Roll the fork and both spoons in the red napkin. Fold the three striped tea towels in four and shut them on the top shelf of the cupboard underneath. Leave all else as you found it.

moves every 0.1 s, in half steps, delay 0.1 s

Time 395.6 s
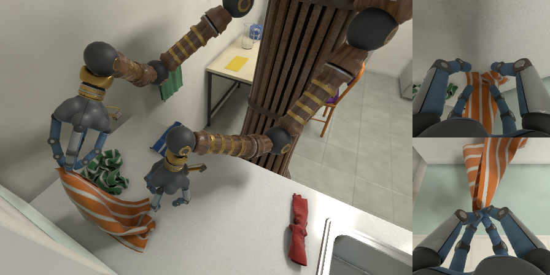C548 R412614331465571438538450422000t500493678i514499680m500513680r487498681e447623459 L465673336472595489588521457068t500544679i543500679m500457679r457500679e571650384

L466524534509506478500
L466522532507506477500
L472520530506506479500
L476516525506506483500
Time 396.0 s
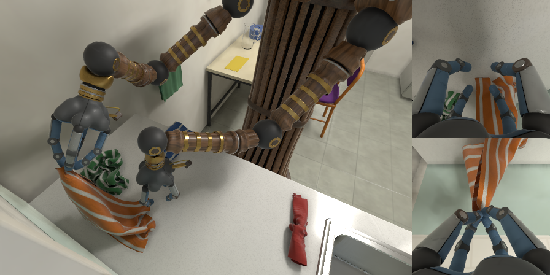C548 R412614331465571438538450422000t500493678i514499680m500513680r487498681e447623459 L457680344490599496588507454068t500544679i543500679m500457679r457500679e558639383

L484512520504504489500
L491506514503502493500
L498502506
hold
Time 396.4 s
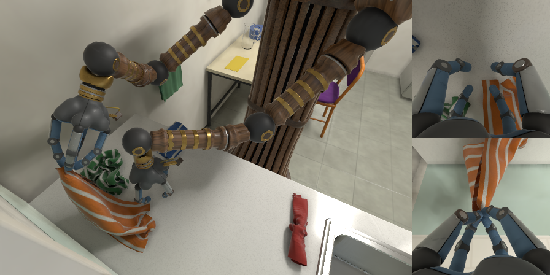C548 R412614331466571438538450422000t500493678i514499680m500513680r487498681e447623459 L452683348501600500587499451068t500544679i543500679m500457679r457500679e550631383

hold
L498504499
L492514499
L485522499
